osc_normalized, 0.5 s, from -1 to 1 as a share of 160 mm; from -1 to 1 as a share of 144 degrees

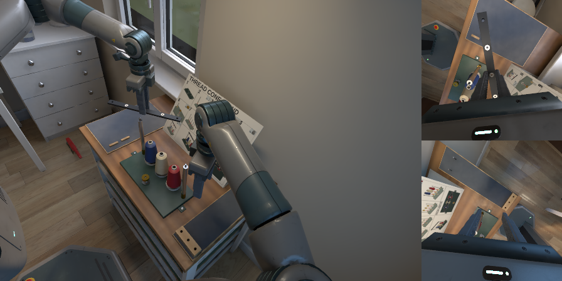R 545 -171 226, 1 0 -100, -90 -44 -1, 61. L 586 241 204, 0 1 -100, 80 60 0, 22. Base. Camera 269 -418 798, 52 46 -72, 75 -64 13

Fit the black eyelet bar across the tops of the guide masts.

[-0.070, -0.256, -0.090, 0.003, 0.001, 0.091, 0.05, -0.129, -0.734, 0.230, -0.001, -0.002, -0.154, 1.00, 0.000, 0.000, 0.000]
